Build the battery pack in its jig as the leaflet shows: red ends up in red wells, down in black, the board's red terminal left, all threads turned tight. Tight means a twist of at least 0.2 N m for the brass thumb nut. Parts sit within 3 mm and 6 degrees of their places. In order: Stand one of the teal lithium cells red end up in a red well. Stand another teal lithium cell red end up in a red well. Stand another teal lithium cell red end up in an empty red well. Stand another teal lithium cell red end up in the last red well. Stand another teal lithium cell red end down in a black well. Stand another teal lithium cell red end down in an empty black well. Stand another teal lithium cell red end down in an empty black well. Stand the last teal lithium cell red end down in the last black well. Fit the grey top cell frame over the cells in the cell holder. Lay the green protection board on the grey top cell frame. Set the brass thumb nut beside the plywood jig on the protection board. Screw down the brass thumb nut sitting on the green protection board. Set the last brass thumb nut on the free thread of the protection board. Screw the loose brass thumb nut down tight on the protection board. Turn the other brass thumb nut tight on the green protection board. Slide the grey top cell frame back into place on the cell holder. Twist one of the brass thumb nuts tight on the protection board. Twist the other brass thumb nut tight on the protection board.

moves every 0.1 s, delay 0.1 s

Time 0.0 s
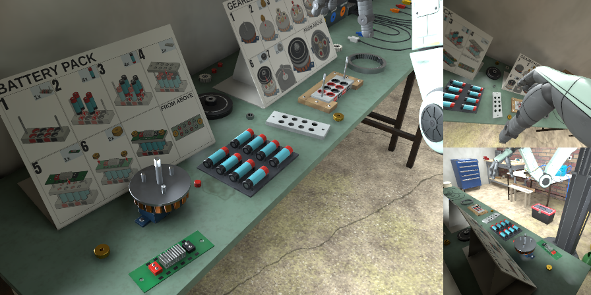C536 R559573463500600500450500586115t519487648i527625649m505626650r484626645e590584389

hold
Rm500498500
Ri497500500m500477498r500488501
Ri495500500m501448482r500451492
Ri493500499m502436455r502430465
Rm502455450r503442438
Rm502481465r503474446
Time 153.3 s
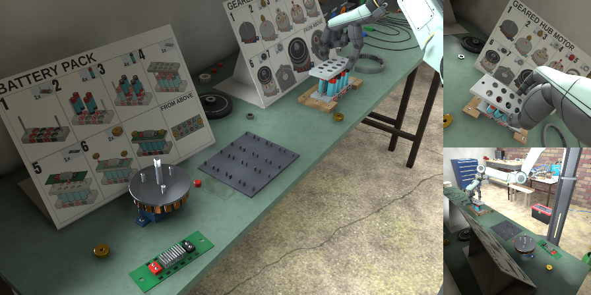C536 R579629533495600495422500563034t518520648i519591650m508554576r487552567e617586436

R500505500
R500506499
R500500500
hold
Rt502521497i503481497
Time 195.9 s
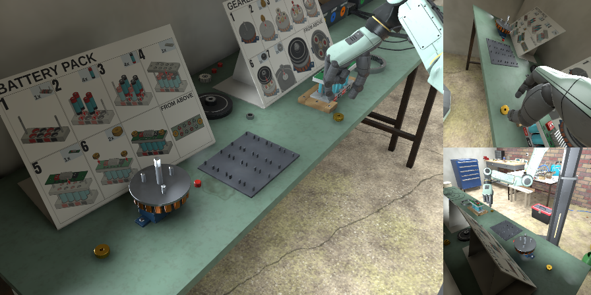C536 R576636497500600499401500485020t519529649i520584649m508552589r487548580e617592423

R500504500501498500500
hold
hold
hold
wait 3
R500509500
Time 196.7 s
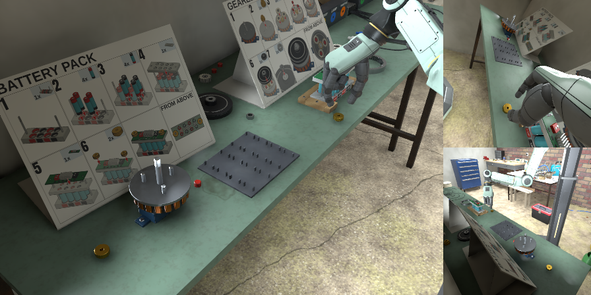C536 R576639497500600500402500481020t519529649i520584649m508552589r487548580e616592423

R500517501
R500519500
R501518500
R501515500
R500511500
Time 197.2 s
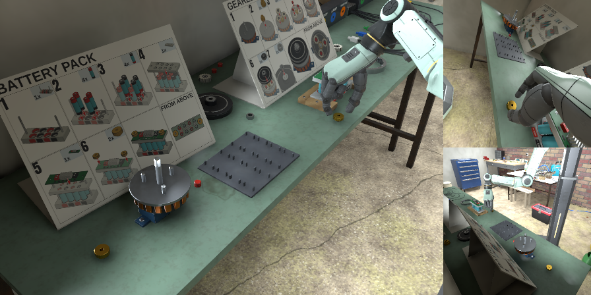C536 R576647497500600500402500481020t519529649i520584649m508552589r487548580e616592423

R500506500
R500502500
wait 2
Rt500503500i500498500
Rt500504500i500497500
Rt500504500
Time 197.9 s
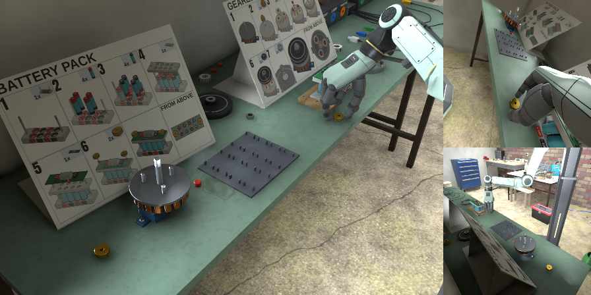C536 R576650497500600500402500481019t519530649i520584650m508552589r487548580e617592423

Rt500504500i500497500
Rt500504500i500497500
Rt500504500i500497500
Rt500504500i501497500
Rt500499500i501496500
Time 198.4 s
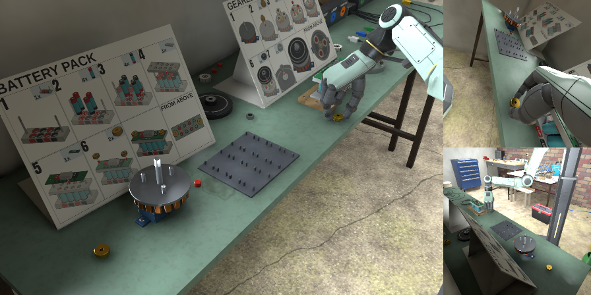C536 R576650497500600500402500481011t520536649i520580650m508552589r487548580e617592423

Rt500501500i500499500
Rt500505499i500496499m500500499r500500498
Rt501510497i501493498m500500496r500500496
Rt501510497i501492498
Rt501510497i501491498m500500496r500500496
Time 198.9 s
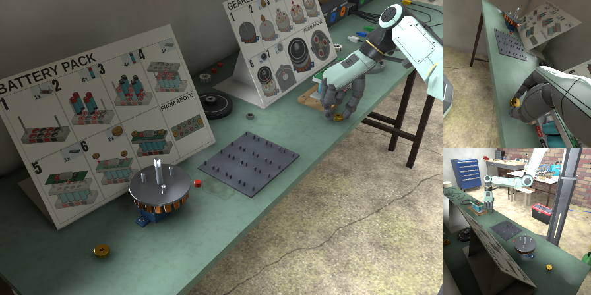C536 R576650497500600500402500481009t520537649i521579650m508552587r487548578e617592423

Rm500500496r500500497
Rm500500496r500500497
Rm500500496r500500497
hold
R500495500m500500496r500501497
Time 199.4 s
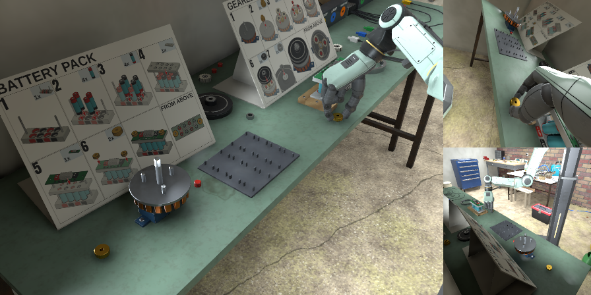C536 R576650497500600500402500481008t520538648i521579650m508552581r487548572e617592423

R500485500
R499476502500504500500
R499472504500509500500m500502498r499501498
R498473506500513500500
R497475509500516500500
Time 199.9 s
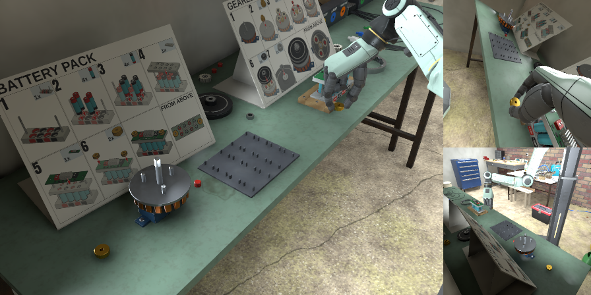C536 R576641498500600500401500487008t520538648i520579650m508553576r487550569e617592422

R496477512500517500500t500508498r500502499
R495479514500518501500
R495481516500518501500
R495483516500517500500
R494483517500517500500
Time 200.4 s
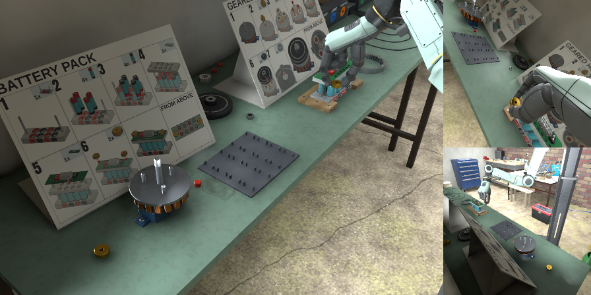C536 R573628505500600500402500521009t520538648i521579650m508554575r486552567e616592421

R494483517500518500500
R494484518500518500500
R494485520501516500500
R495494518501514500500
R496507513501513500500
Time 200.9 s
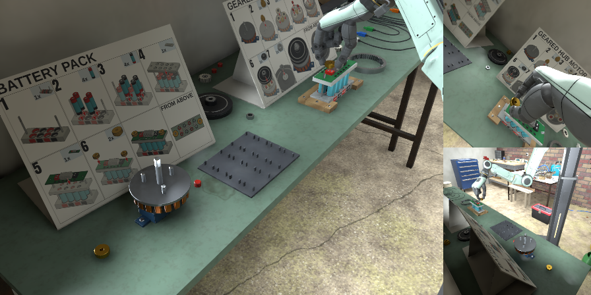C536 R570619515500600500414500552009t520538648i521579650m508554575r486552567e614591425

R497515507500509500500
R499517502500504500500
R501514500
hold
R500501500
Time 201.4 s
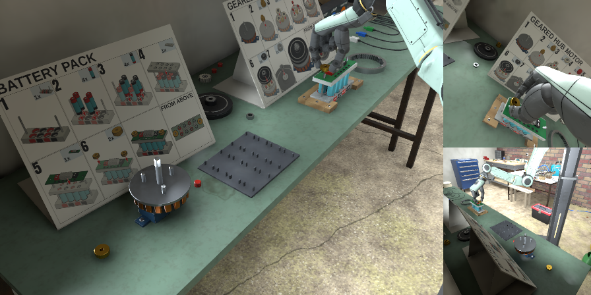C536 R569626519500600499422501563009t520538648i521579650m508554575r486552567e614591423

hold
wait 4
R500501500
R501503500
R501505500
R500505500
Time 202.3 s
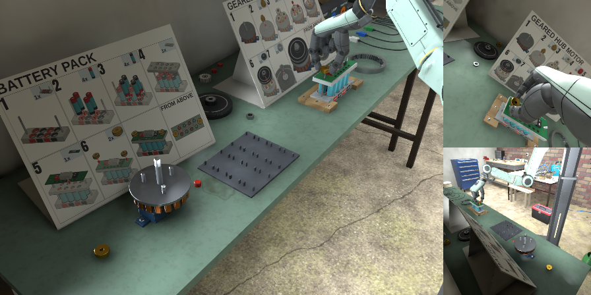C536 R569627519500600500422500563009t520538648i521579650m508554575r486552567e614592423

R500505500
R500505500
R500504500
hold
Rt502508498
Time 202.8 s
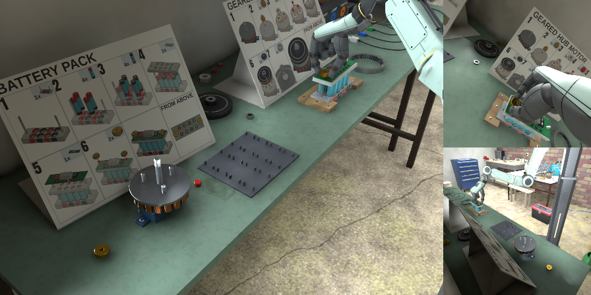C536 R569629519500600500422500563009t519538648i520578650m508554575r486552567e614592422

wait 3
Rt500502499i500498499m500500501r500500501
Rt500496500i500504500m500500503r500499502
Rt498496500i502504500r500499503
Rt492498500i507502500m500500503r500499503
Rt486503500i513497500m500500503
Rt484507500i515493500r500500502
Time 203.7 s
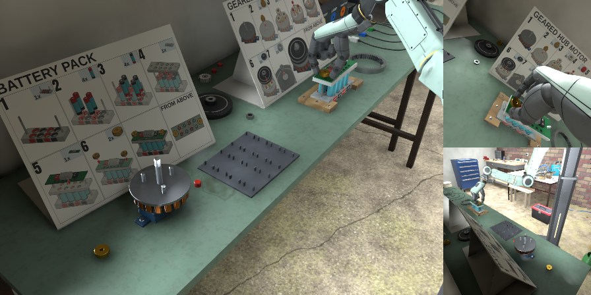C536 R569630519500600500422500563015t517534648i523582650m508554579r486551570e614592422

Rt489509500i510492500m500500502r500500502
Rt497508500i503493500
Rt504508500i498493499m500500501
Rt507508499i496493498m500500501r500500501
Rt506504500i496495499
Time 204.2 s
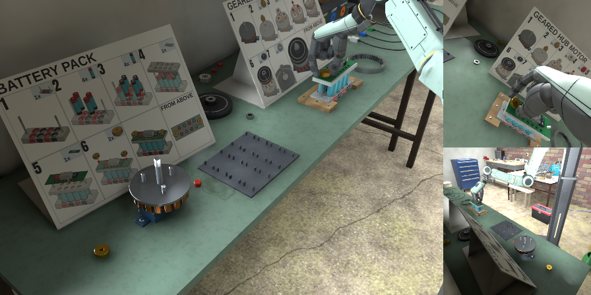C536 R569630519500600500422500563000t503544648i537572650m508554582r486551573e614592422

Rt506503499i496497499m500500501
Rt507502500i495497499
Rt509502499i495498498
Rt510502499i494498498r500500501
Rt510503499i493497499
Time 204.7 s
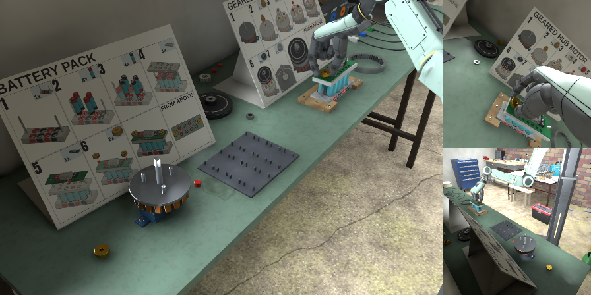C536 R569630519500600500422500563003t507542649i532574650m508554583r486551574e614592422

Rt511504499i493496499m500500501
Rt510505498i494495498
Ri495494498
Rt504499499i497501499
Rt502496500i499504500
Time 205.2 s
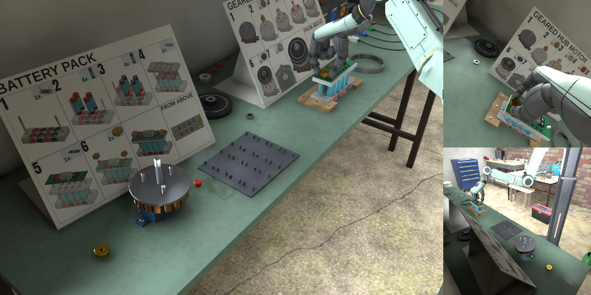C536 R569630519500600500422500563009t518538648i522578650m508554584r486551574e614592422

Rt501496500i501504500
Rt495497500i505502500
Rt488501500i511498500
Rt484506500i515494500
Rt486509500i513492500
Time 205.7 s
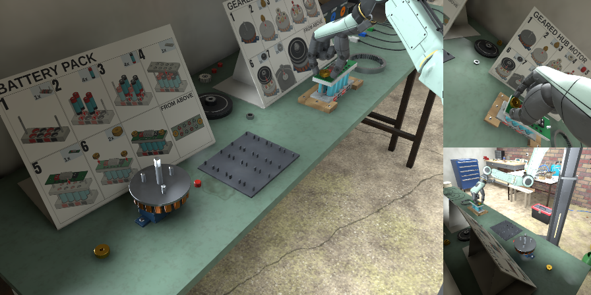C536 R569630519500600500422500563015t514534648i526582650m508554584r486551574e614592422

Rt494509500i506493500
Rt502509499i499493499
Rt506508499i495492498
Rt507505500i496494499
Ri496496499
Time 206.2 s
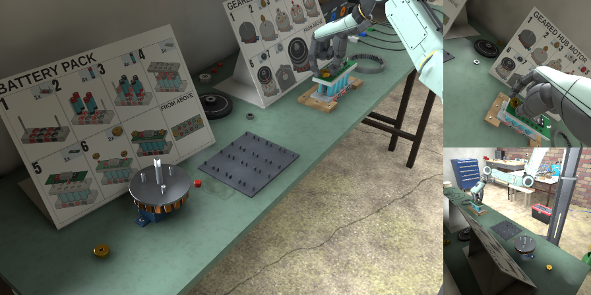C536 R569630519500600500422500563000t503545648i536571649m508554584r486551574e614592422

Rt507503500i496497499
Rt508502499i495498499
Rt509502499i494498499
Rt510502498i493498498
Rt511503498i493497498
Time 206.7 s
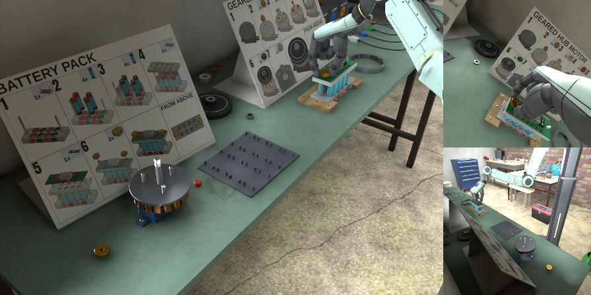C536 R569630519500600500422500563004t508541649i531575650m508554584r486551574e614592422

Rt510504498i493496498
Rt509505499i495495499
Rt505500500i496500500
Rt503497500i499503500
Rt501496500i499504500
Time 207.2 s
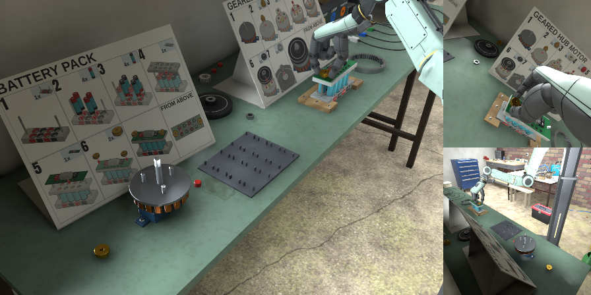C536 R569630519500600500422500563010t519537648i521579650m508554584r486551574e614592422

Rt498497500i503503500
Rt491500500i509500500
Rt485504500i514496500
Rt484508500i514492500
Rt490509500i508492500
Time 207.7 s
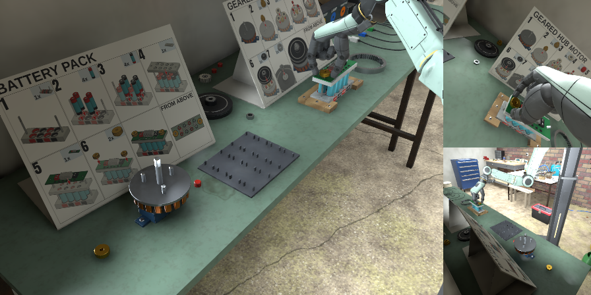C536 R569630519500600500422500563013t511535649i530581650m508554584r486551574e614592422

Rt499508499i502492499
Rt505508499i497493498
Rt506507499i495493498
Rt506504500i496496499
Rt506503500i496497499
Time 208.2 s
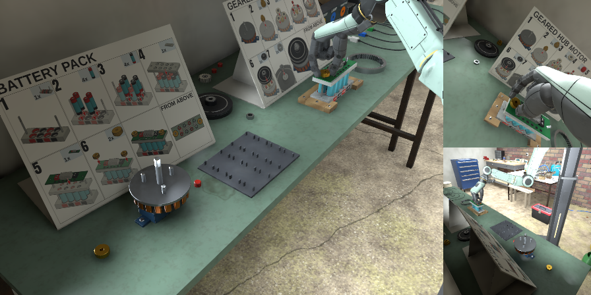C536 R569630519500600500422500563000t504545648i536571649m508554584r486551574e614592422

Rt508502500i496498499
Rt509502499i494498499
Rt510502499i493498499
Rt511502498i493497498
Rt511504498i494496498
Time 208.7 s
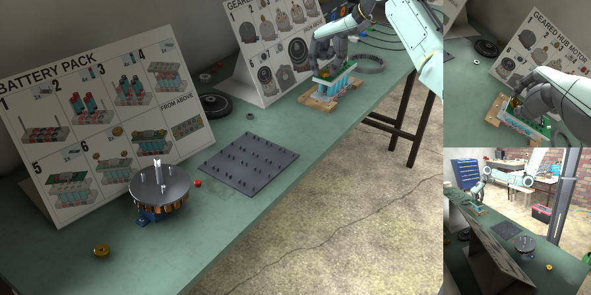C536 R569630519500600500422500563005t509541648i530576650m508554584r486551574e614592422

Rt510505498i495495498
Ri496495499
Rt503499500i497502500
Rt502496500i499504500
R500500500t500496500i501504500
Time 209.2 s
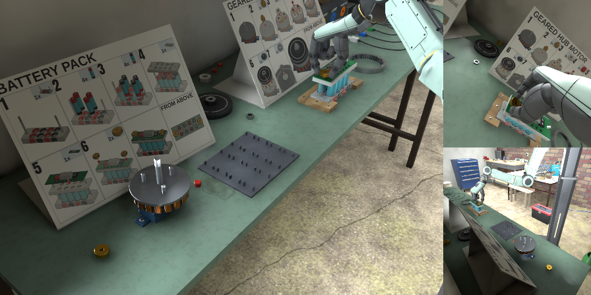C536 R569630519500600500422500563010t519537648i521579650m508554584r486551574e614592422

Rt494498500i506502500
Rt487502500i512498500
Rt484507500i515493500
Rt488509500i511491500
Rt495508500i504492499
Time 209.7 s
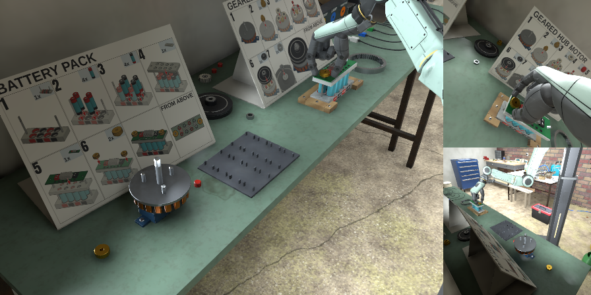C536 R569630519500600500422500563012t507536648i533580650m508554584r486551574e614592422

Rt503508500i498493499
Rt506508499i495493498
Rt507505499i496495499
Ri497496499
Rt507502500i496497499
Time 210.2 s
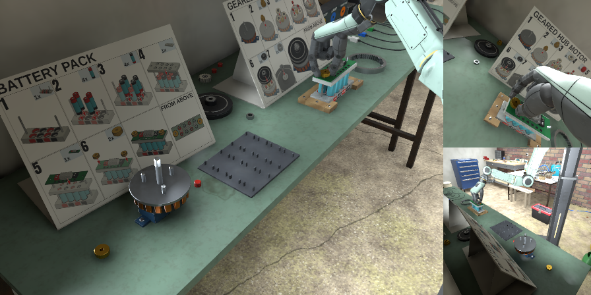C536 R569630519500600500422500563000t504545648i535572650m508554584r486551574e614592422

Rt508502500i495498499
Rt510502499i494498498
Rt510502498i493498498
Rt511503498i493497498
Rt510504499i493496499
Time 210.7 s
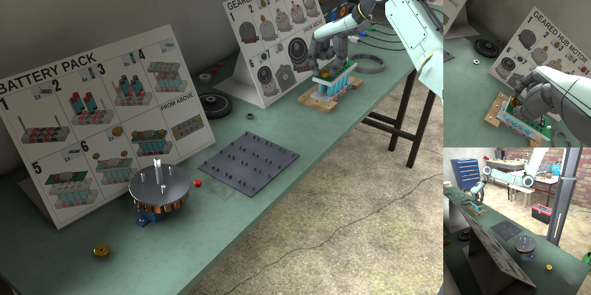C536 R569630519500600500422500563006t510540648i529576650m508554584r486551574e614592422

Rt508506499i495495499
Rt504500500i497501500
Rt502497500i499503500
Rt502496500i500504500
Rt497497500i504503500
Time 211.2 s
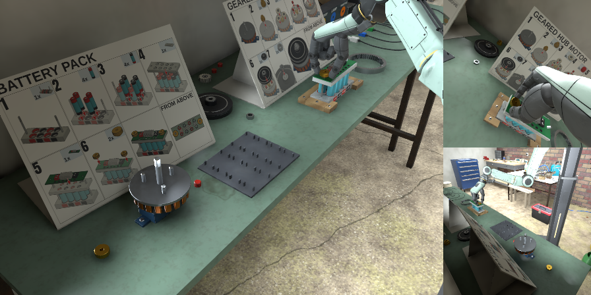C536 R569630519500600500422500563012t519536649i521580650m508554584r486551574e614592422

Rt490500500i510500500
Rt484505500i514495500
Rt485509500i513492500
Rt492509499i507492499
Rt500508499i500492499
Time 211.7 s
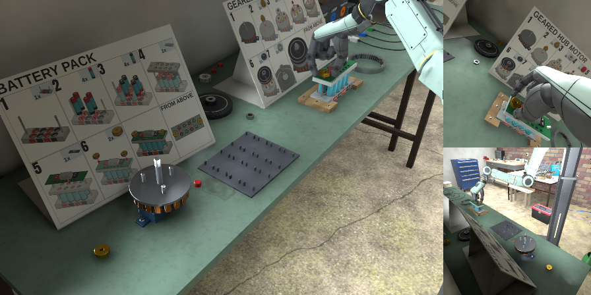C536 R569630519500600500422500563009t504538649i536578650m508554584r486551574e614592422

Rt505508499i496492499
Rt507507500i496493499
Rt506504500i497496499
Rt507503500i497497499
Rt508502499i495498498
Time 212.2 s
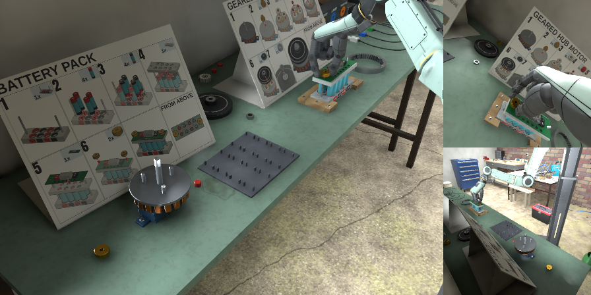C536 R569630519500600500422500563000t504545648i535571650m508554584r486551574e614592422

Rt510502499i494498498
Rt510502499i493498499
Rt511503499i493497499
Rt511504499i493496499
Rt509505498i494495498
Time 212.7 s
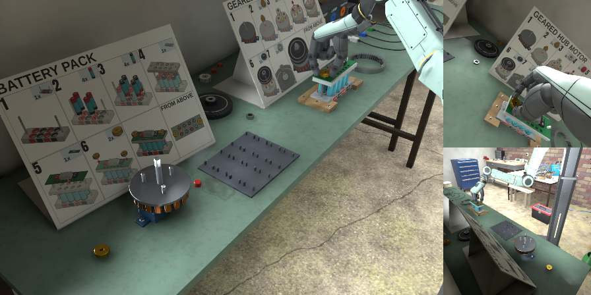C536 R569630519500600500422500563007t512539649i527577650m508554584r486551574e614592422

Rt507506498
Rt503498499i498502499
Rt502496500i500505500
Rt500496500i502504500
Rt493499500i507501500
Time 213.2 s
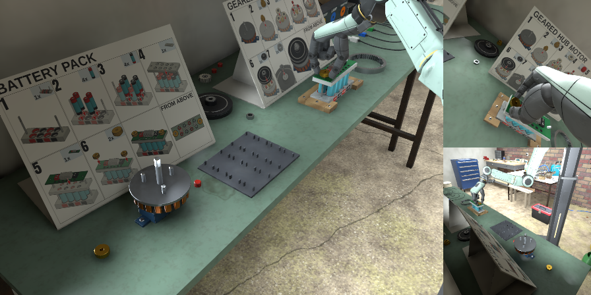C536 R569630519500600500422500563013t519536648i521581650m508554584r486551574e614592422

Rt486503500i513496500
Rt484508500i515493500
Rt489509500i510492500
Rt497508499i503493499
Rt503508499i497492499
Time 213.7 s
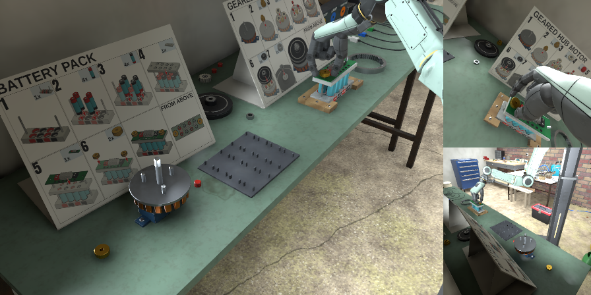C536 R569630519500600500422500563006t502540649i538576650m508554584r486551574e614592422

Rt506507500i495493499
Rt506504500
Rt506503500i496497499
Rt508502500i496498499
Rt509502499i495498498
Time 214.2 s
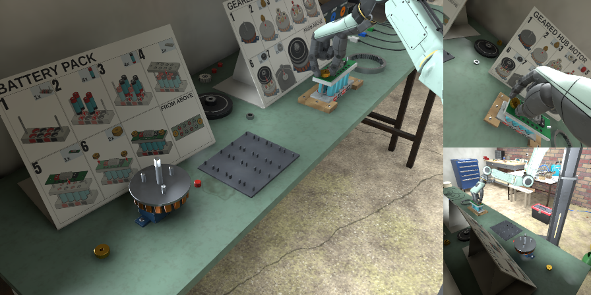C536 R569630519500600500422500563000t504544648i535572650m508554584r486551574e614592422

Rt510502499i494498498
Rt511503498i493498498
Rt511503499i493497499
Rt510505499i494496499
Ri496495499
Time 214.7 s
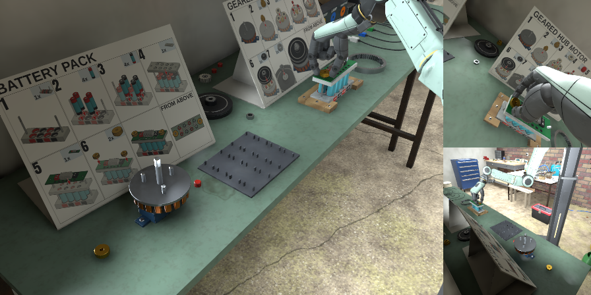C536 R569630519500600500422500563008t514539648i526578650m508554584r486551574e614592422

Rt504499500i497501500
Rt502496500i498504500
Rt501496499i500504499
Rt496497499i505502499
Rt488501500i511498500
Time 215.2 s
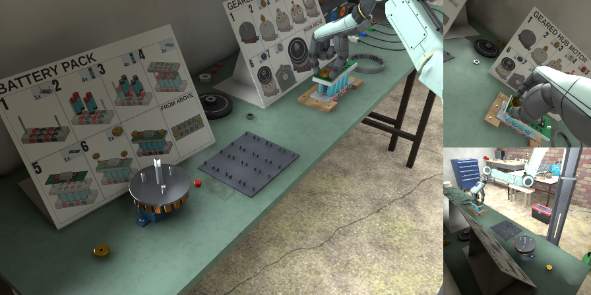C536 R569630519500600500422500563014t519535649i521582650m508554584r486551574e614592422

Rt484506500i515494500
Rt486509500i513492500
Rt494509500i506493500
Rt502508500i499493500
Rt506508499i495492499
